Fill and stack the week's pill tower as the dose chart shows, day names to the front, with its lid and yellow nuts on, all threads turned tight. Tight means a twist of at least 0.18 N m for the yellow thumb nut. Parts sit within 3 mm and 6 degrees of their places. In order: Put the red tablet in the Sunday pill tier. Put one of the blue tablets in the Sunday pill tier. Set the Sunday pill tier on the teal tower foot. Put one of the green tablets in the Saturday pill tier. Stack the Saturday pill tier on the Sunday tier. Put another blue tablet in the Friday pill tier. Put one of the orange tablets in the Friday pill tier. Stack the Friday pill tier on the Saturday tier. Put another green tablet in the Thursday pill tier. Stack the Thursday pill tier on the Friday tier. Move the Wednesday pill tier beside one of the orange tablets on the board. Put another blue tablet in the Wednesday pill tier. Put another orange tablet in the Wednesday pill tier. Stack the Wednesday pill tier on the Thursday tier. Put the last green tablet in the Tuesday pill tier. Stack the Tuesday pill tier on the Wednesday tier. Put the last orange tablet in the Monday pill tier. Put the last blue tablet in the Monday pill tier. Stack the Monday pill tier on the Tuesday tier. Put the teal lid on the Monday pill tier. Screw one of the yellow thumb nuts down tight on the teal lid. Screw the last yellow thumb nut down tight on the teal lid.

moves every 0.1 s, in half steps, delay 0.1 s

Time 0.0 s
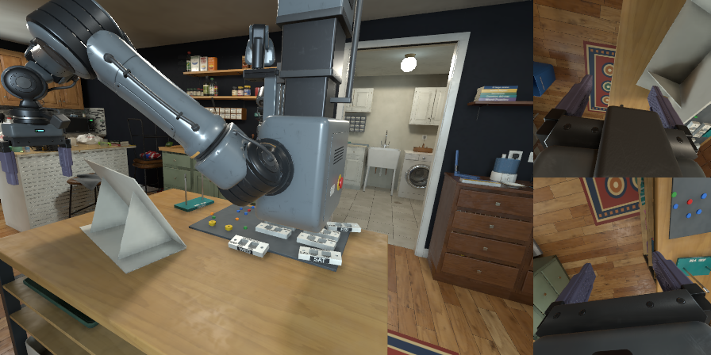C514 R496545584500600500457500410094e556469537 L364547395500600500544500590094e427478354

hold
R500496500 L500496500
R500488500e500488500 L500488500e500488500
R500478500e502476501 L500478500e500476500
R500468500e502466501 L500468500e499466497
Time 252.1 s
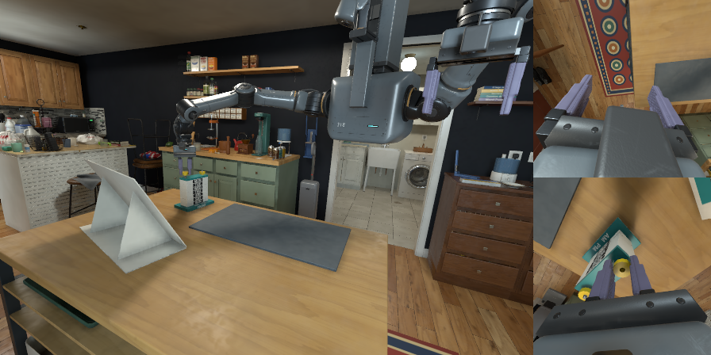C514 R406572528500600500408500460028e470478558 L583499361500600500427500568094e640430409

R500508500
R500506500
R500506500
R500504500
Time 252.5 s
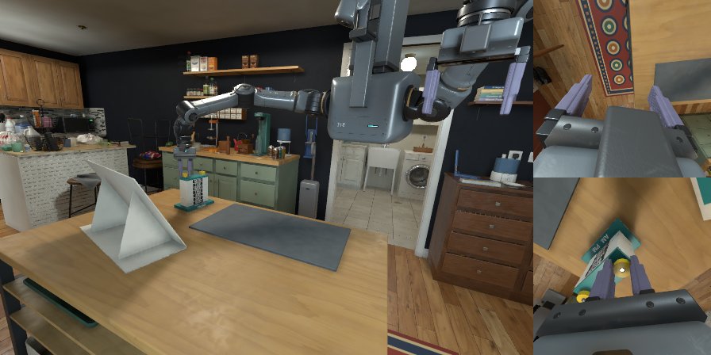C514 R406573528500600500408500460028e470479558 L583499361500600500427500568094e640430409

R500504500
hold
R500500500
hold
hold
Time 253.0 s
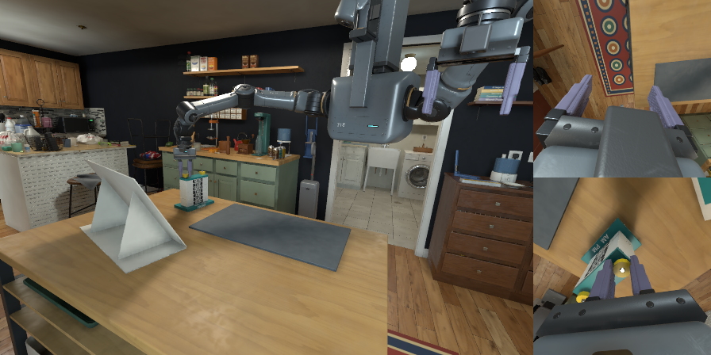C514 R406574528500600500408500460028e470479558 L583499361500600500427500568094e640430409

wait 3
R500500500500506500500
R500502500500514500500
R500502500500526500500
R498502499500540500500
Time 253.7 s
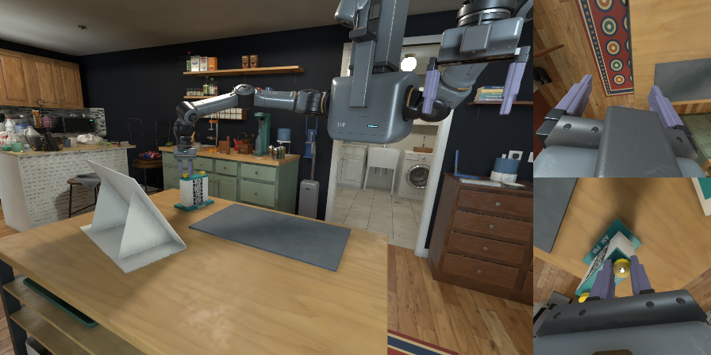C514 R406574528500600500405500470028e470479558 L583499361500600500427500568094e640430409

R498502499500558500500
R498502499500574500500
R497502501500592500500
R497502501499606502500
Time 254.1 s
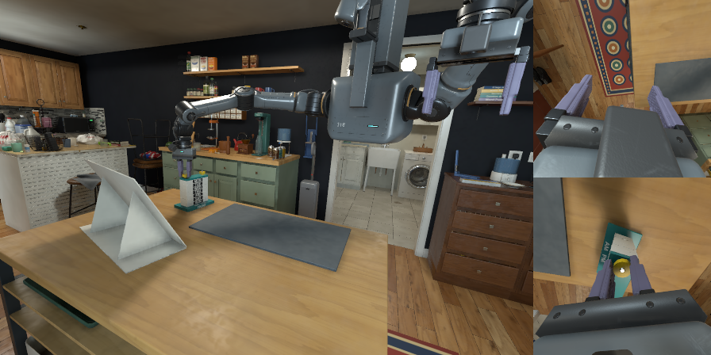C514 R406574528500600500403500525028e470482557 L583499361500600500427500568094e640430409

R497502501499610502500
R499502502500612500500
R499502502500612500500
R499502502500612500500e498506499
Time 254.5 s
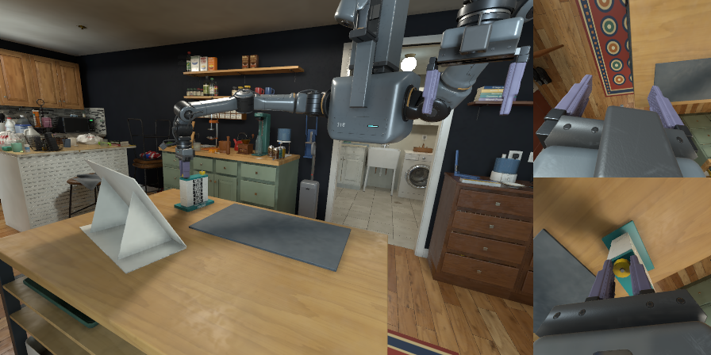C514 R405574528500600500455500589028e470486557 L583499361500600500427500568094e640430409

R501502503500612500500
R501502503500610500500e503500504
R501502503500612500500
R501502503500612500500e498498504
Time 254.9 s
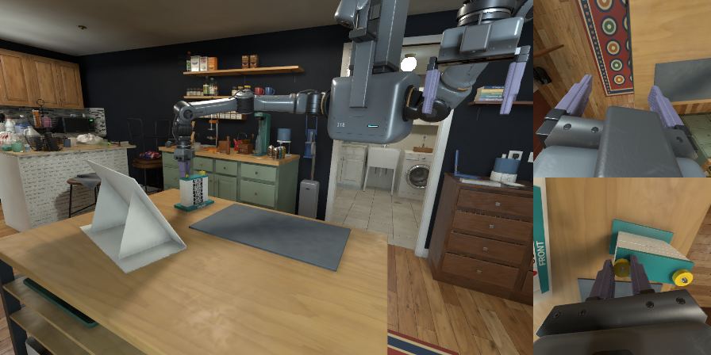C514 R405574528500600500538500592028e470486558 L583499361500600500427500568094e640430409

R503502504500612500500
R504502502500612500500e500498509
R504502502500612500500
R504502502500612500500e501496507
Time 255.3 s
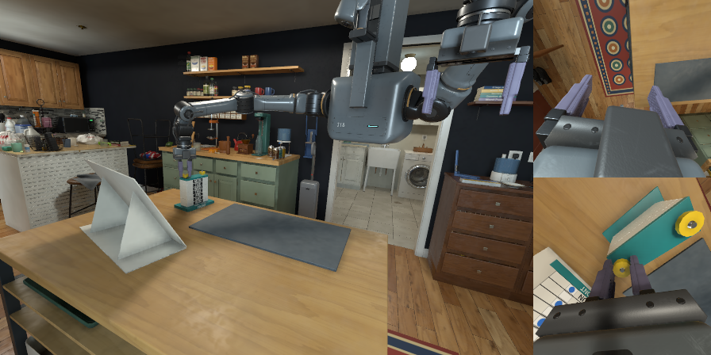C514 R406574529500600500595500532028e470486559 L583499361500600500427500568094e640430409

R504502502500612500500
R504502500502610501500e500498504
R503502499500612500500
R503502499500612500500e497498501
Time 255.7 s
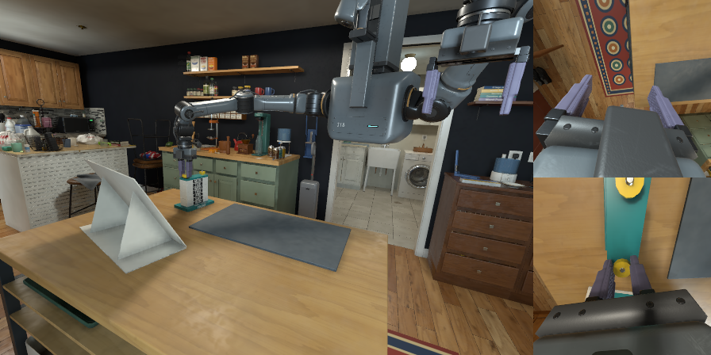C514 R406574529500600500586500449028e470486560 L583499361500600500427500568094e640430409

R503502499500612500500
R504502497500612500500e497500501
R502502496500612500500e501496498
R502502496500608500500
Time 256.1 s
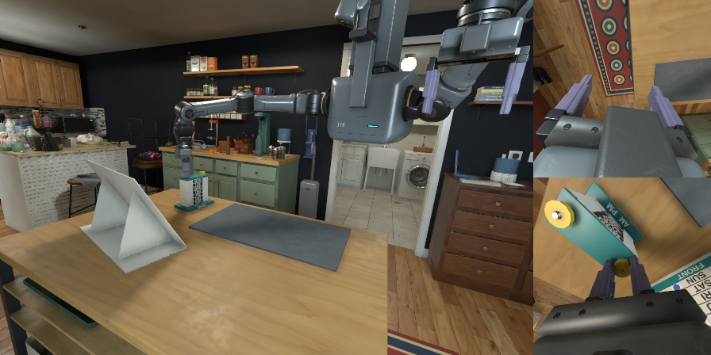C514 R406574528500600500518500402028e470486560 L583499361500600500427500568094e640430409

R501502498500592500500
R501502498500570500500
R501502498500540500500
hold
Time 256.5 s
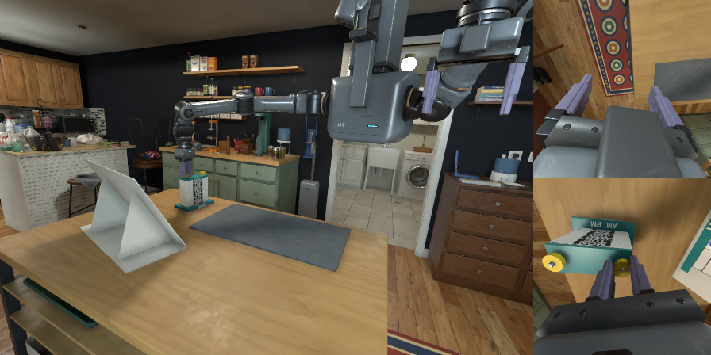C514 R406574528500600500466500406028e470487560 L583499361500600500427500568094e640430409

hold
R497500501500494500510
R495498502500486500500
R495498502502472501500
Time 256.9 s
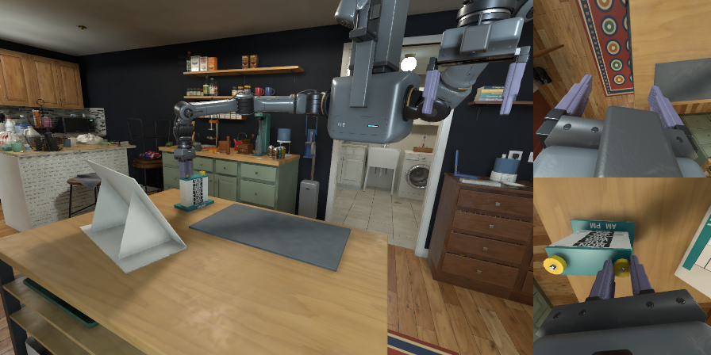C514 R406574528500600499469500405032e470487559 L583499361500600500427500568094e640430409

R497498501502458501500e501488498
R500500500500442500500
R498500499500426500500
R500500500500408500500
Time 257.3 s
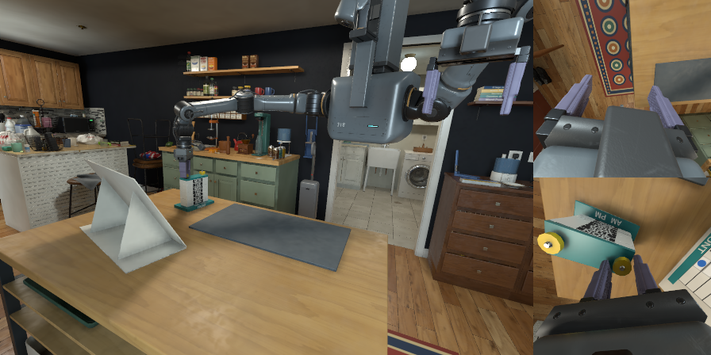C514 R406574528500600500512500401038e470485559 L583499361500600500427500568094e640430409

R501498498500396500500
R499500502500390500500
R500500500501388498500e499480493
R500500500501388498500
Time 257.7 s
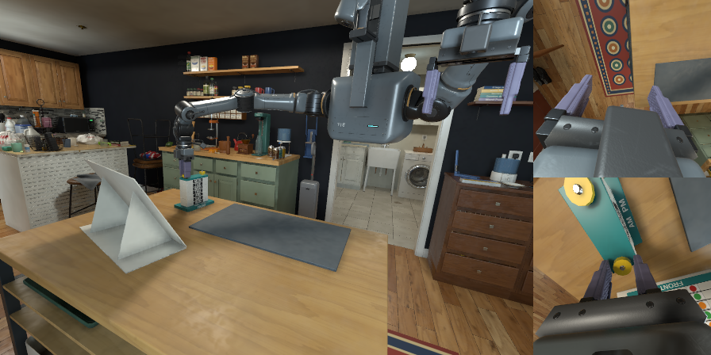C514 R406574528500600500581500442038e470482559 L583499361500600500427500568094e640430409

R498498499500388500500
R499500502500390500500e499496502
R500500500500390500500
R500500500500388500500e499504502
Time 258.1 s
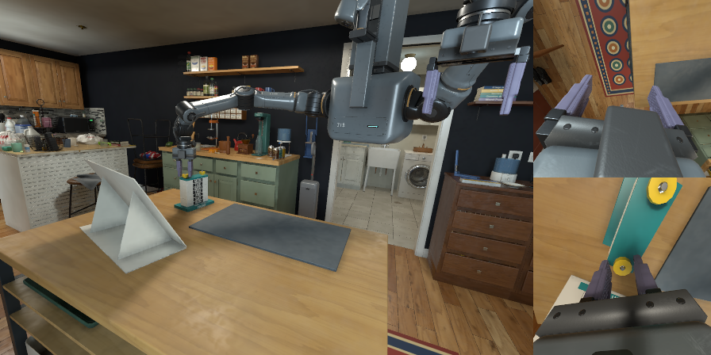C514 R406574528500600500597500523038e470480558 L583499361500600500427500568094e640430409

R500500500500388500500
R502502501500388500500e501498503
R500500500500388500500e499500502
R500500500500388500500e502502501
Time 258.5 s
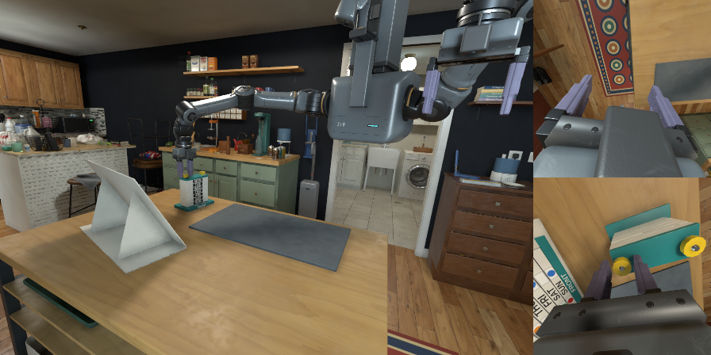C514 R406574528500600500546500589038e470480559 L583499361500600500427500568094e640430409

R500500500500388500500
R498500499500390500500e497500501
R500500500500388500500
R502500501501388498500e499502497
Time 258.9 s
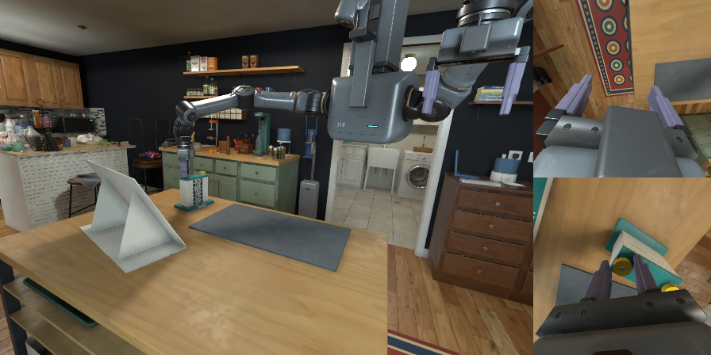C514 R406574528500600500463500593038e470480559 L583499361500600500427500568094e640430409

R500498500500388500500
R500500500500388500500e499502502
R499500502500388500500e499508502
R500502500500390500500
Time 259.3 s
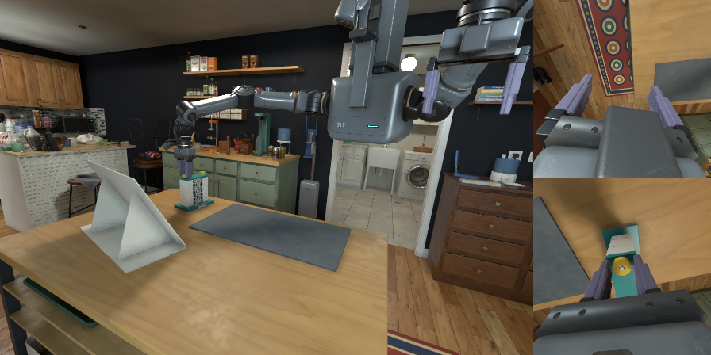C514 R406573528500600500406500533038e470481559 L583499361500600500427500568094e640430409

R500502500500392500500e500498500
R499498497500406500500
R502500501501430498500
R500500500500462500500
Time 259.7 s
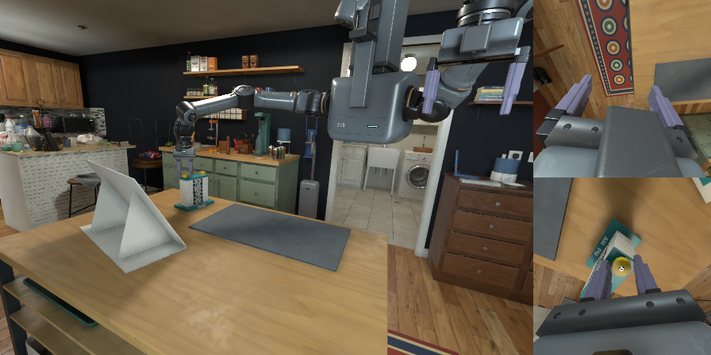C514 R406574528500600500406500465038e470479558 L583499361500600500427500568094e640430409

R498500499500488500500
hold
hold
R502500501500506500482
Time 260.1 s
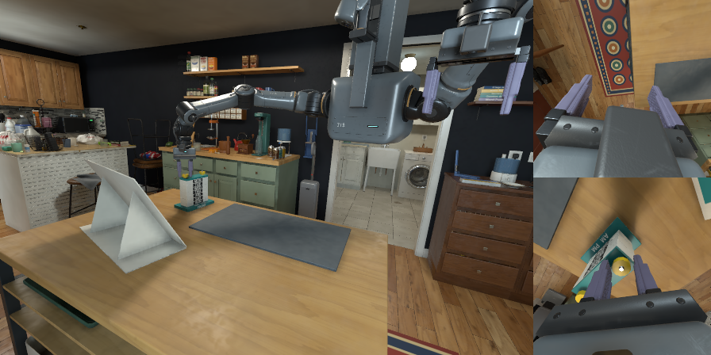C514 R406574528500600500408500460038e470479558 L583499361500600500427500568094e640430409

R502500501500514500500
R500500500500526500500
R500500500500540500500
R500500500500556500500
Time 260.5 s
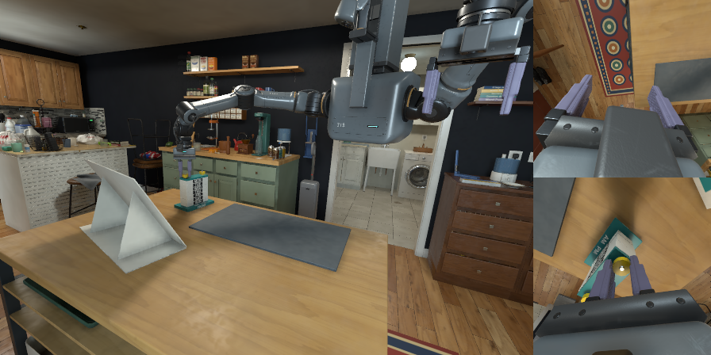C514 R406574528500600500402500479027e470480558 L583499361500600500427500568094e640430409

R500500500500572500500
R500500500500588500500
R500500500500598500490
R500500500500600500500
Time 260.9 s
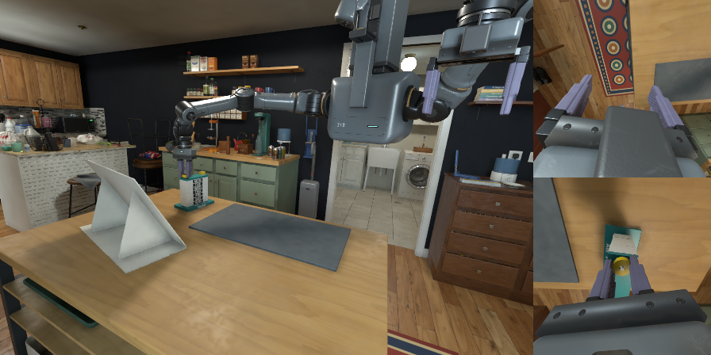C514 R406574528501600500409501542026e470483559 L583499361500600500427500568094e640430409

R500500500500602500500
R500500500500602500500
R500500500500602500500
R500500500500604500500e502500501
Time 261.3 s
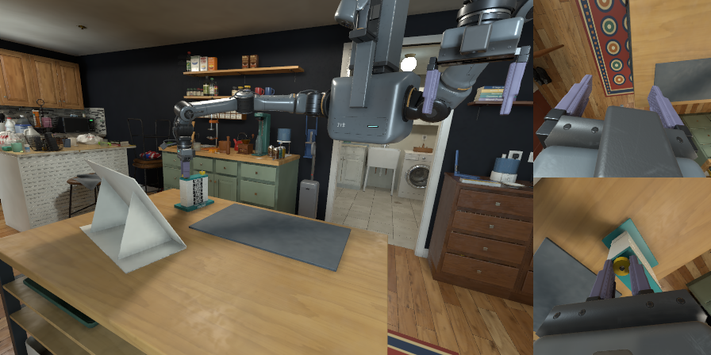C514 R406574528501600500465501594026e470486559 L583499361500600500427500568094e640430409

R500500500502604501500
R500500500502602501500e498498499
R500500500502602501500
R500500500502602501500e499498497
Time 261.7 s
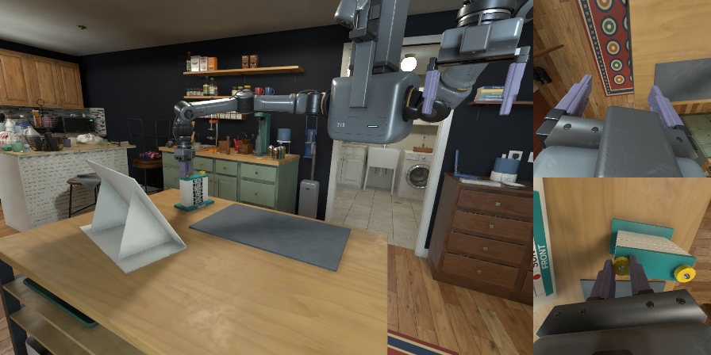C514 R406574528500600499541500591026e470486559 L583499361500600500427500568094e640430409

R500500500502602501500
R500500500502604501500e501496498
R499500502500604500500
R499500502500602500500e502500501
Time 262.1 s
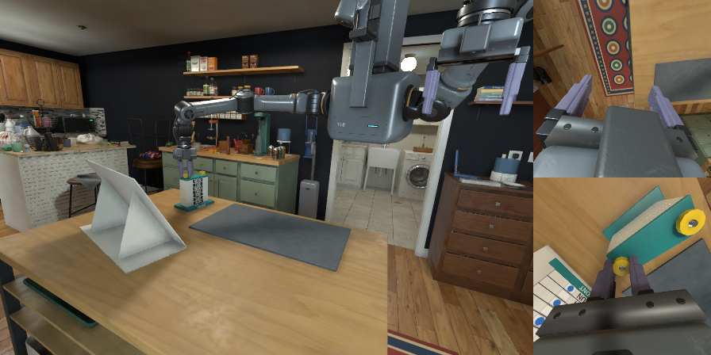C514 R406574528500600499594500535026e470486559 L583499361500600500427500568094e640430409

R500500500500602500500
R500500500500602500500e498500499
R500500500500604500500
R500500500500604500500e500494500
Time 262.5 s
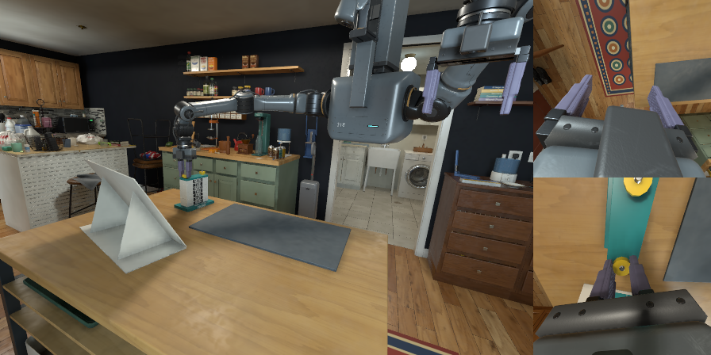C514 R406574528500600500591500458026e470486559 L583499361500600500427500568094e640430409

R500500500500602500500
R500500500500602500500e500500500
R500500500500604500500
R502500501500602500500e501500503
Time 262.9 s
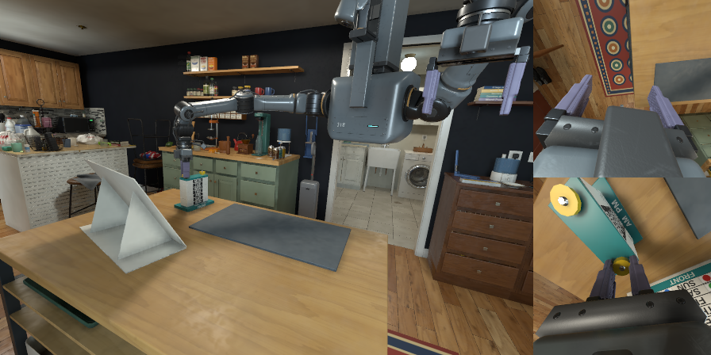C514 R406574528500600500535500406026e470486559 L583499361500600500427500568094e640430409

R502500501500600500500
R500500500500586500500
R500500500500568500500
R500500500500538500500
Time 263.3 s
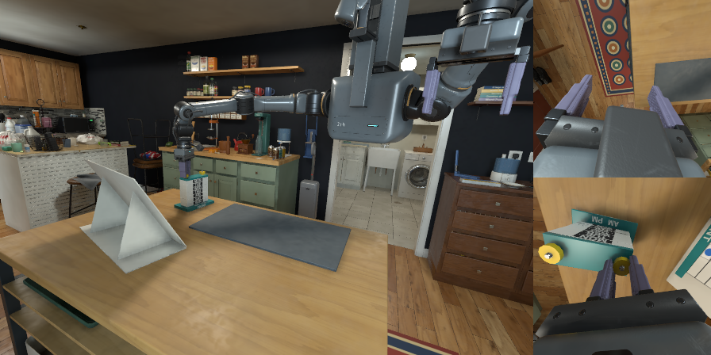C514 R406574528500600500471500404026e470487559 L583499361500600500427500568094e640430409

R500500500500512500500
R500500500500502500500
hold
R500500500500500500511
R500500500500494500500
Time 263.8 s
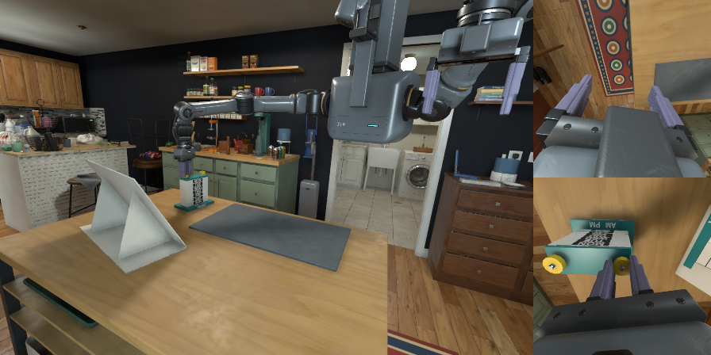C514 R406574528500600500465500406026e470488559 L583499361500600500427500568094e640430409

R500500500500486500500
R500500500500474500500
R500500500500460500500
R500500500500442500500
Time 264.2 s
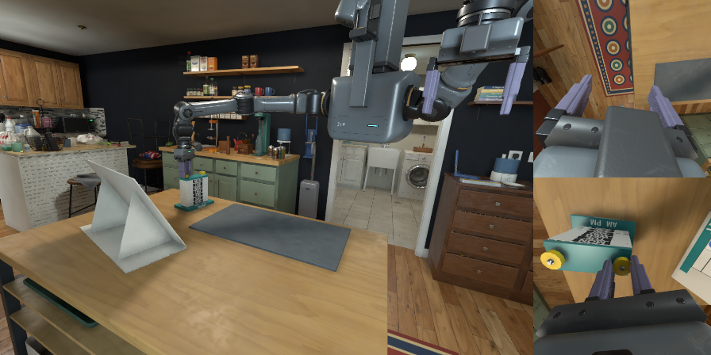C514 R406574528500600500480500402037e470487559 L583499361500600500427500568094e640430409

R500500500500426500500e499486502
R500500500500408500500
R500498500500396500500
R500500500500390500500
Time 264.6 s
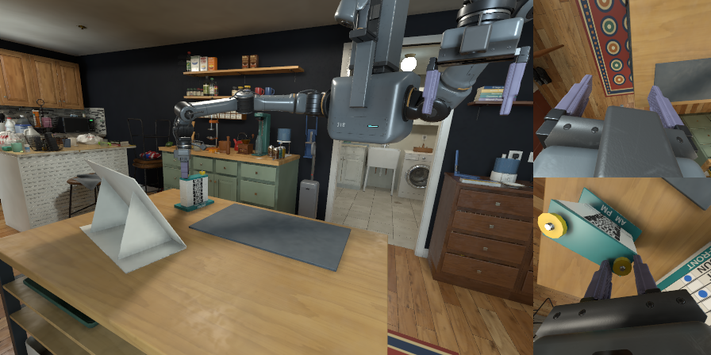C514 R406574528500600500541500409037e470485559 L583499361500600500427500568094e640430409

R500500500500388500500
R500500500500388500500e501480498
R500500500500390500500
R500498500502390501500
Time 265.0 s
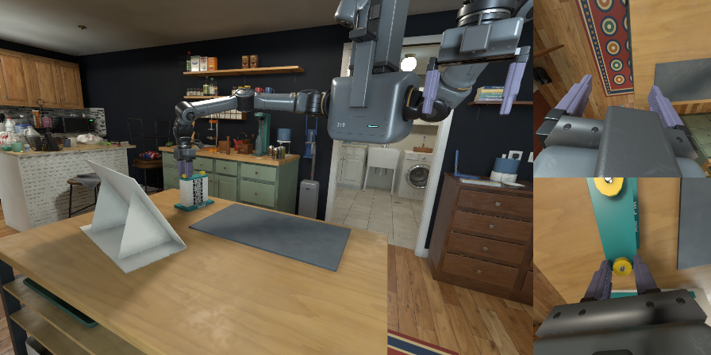C514 R406574528500600499596500470037e470481559 L583499361500600500427500568094e640430409

R500500500500388500500e498500499
R500500500500388500500
R499502502500388500500e497502501
R498500499500388500500
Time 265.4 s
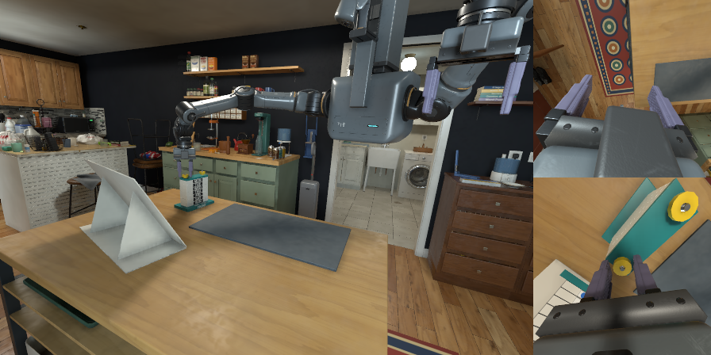C514 R406574528500600500585500553037e470481558 L583499361500600500427500568094e640430409

R500500500500388500500e500504500
R500498500500388500500
R501500503500388500500e502498501
R501500498500388500500e500502500
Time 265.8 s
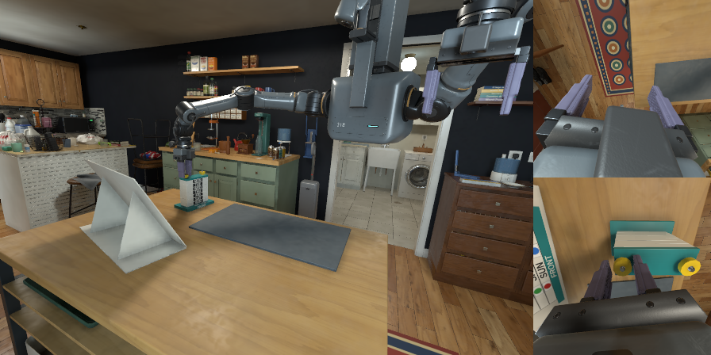C514 R406574528500600500516500599037e470480558 L583499361500600500427500568094e640430409

R500502500500390500500e501506498
R500500500500388500500
R498498499500388500500e498498499
R500500500500388500500e499504502
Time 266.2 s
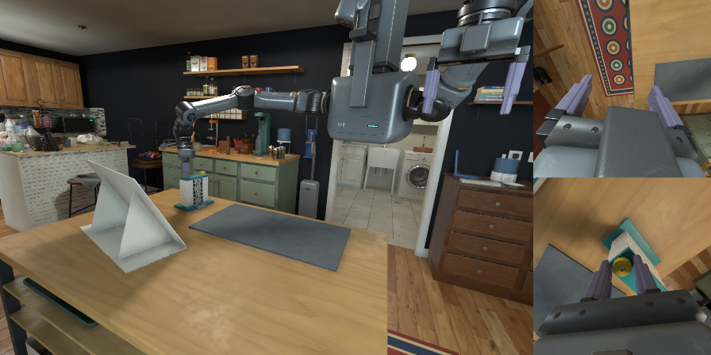C514 R406574528500600500436500577037e470480558 L583499361500600500427500568094e640430409

R501502503500388500500
R500500500500388500500e499498502
R500498500500392500500
R500500500500408500500e499502502
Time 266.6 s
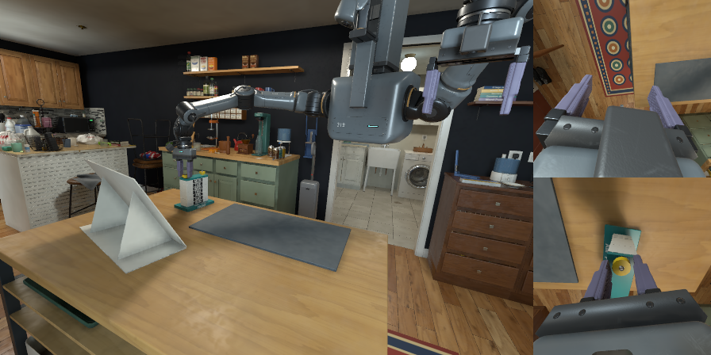C514 R406574528500600500400500502037e470480559 L583499361500600500427500568094e640430409

R500500500500430500500
R502502501501462498500
R500500500500486500500
R500500500500498500500
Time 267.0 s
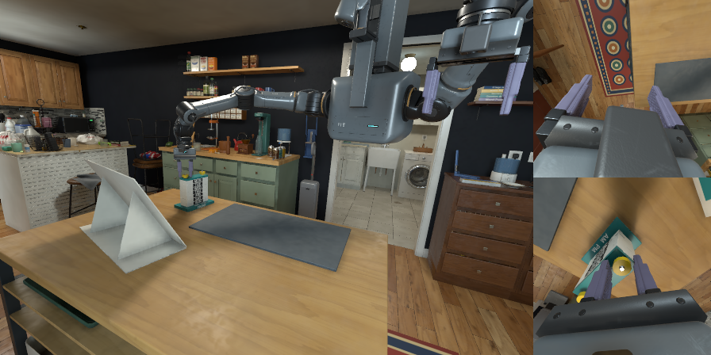C514 R406574528500600500408500460037e470480558 L583499361500600500427500568094e640430409

hold
hold
R500500500500506500482
R500500500500514500500
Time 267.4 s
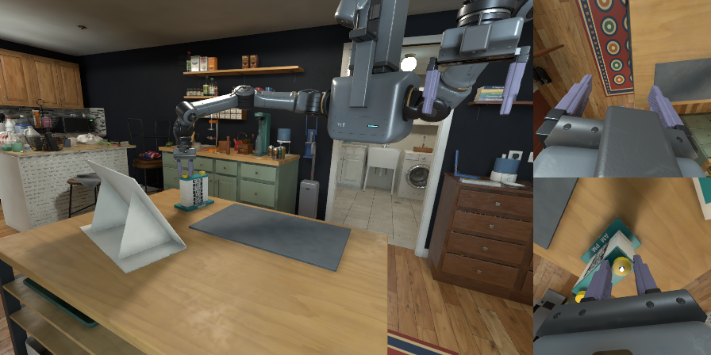C514 R406574528500600500408500460037e470480558 L583499361500600500427500568094e640430409

R500500500500526500500
R500500500500540500500
R500500500500556500500
R500500500500572500500
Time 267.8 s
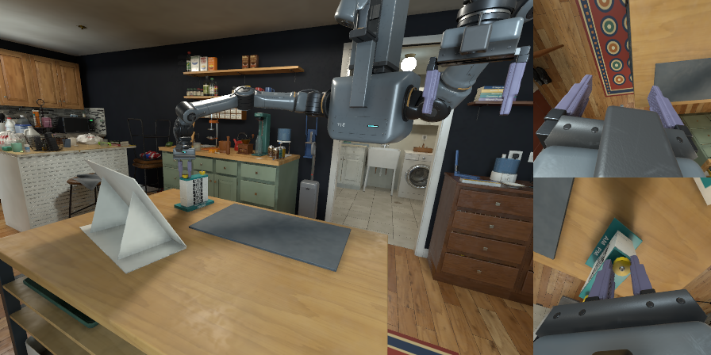C514 R406574528500600500401500484028e470482558 L583499361500600500427500568094e640430409

R500500500500588500500
R500500500500598500500
R500500500500602500500
R500500500500602500500
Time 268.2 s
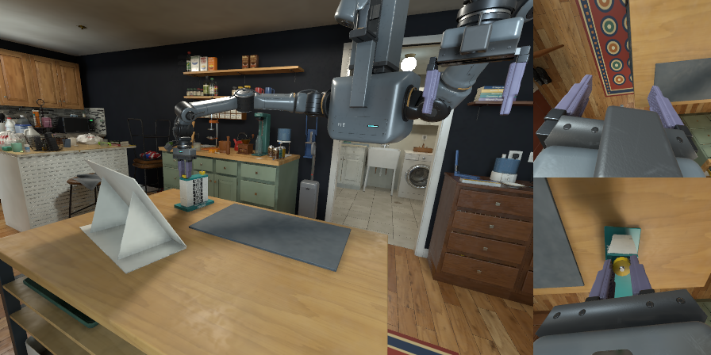C514 R406574528501600500414501550028e470485558 L583499361500600500427500568094e640430409

R500500500500602500500
R500500500500602500500e497498501
R500500500502602501500
R500500500502602501500
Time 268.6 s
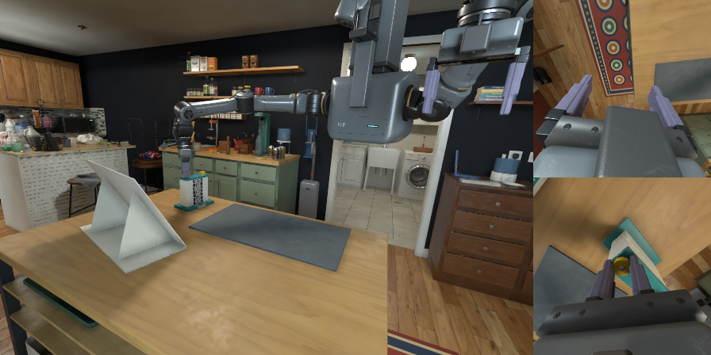C514 R406574528501600500474500597028e470486558 L583499361500600500427500568094e640430409

R500500500500602500500e502498501
R500500500500602500500
R500500500500604500500e502498501
R500500500500604500500
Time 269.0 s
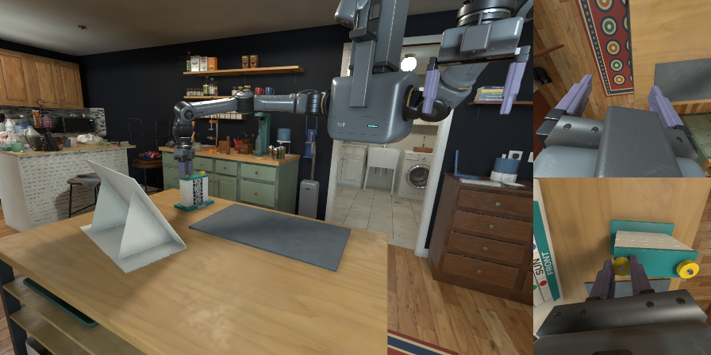C514 R406574528500600500550500587028e470486559 L583499361500600500427500568094e640430409

R500500500500602500500e497498501
R500500500500602500500
R500500500500604500500e497500501
R500500500500604500500
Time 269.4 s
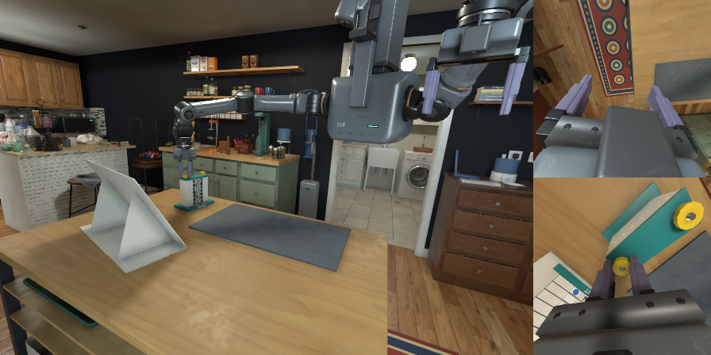C514 R406574528500600500597500526028e470486559 L583499361500600500427500568094e640430409

R500500500500602500500e502498501
R500500500500602500500
R500500500500604500500e498500499
R500500500500604500500
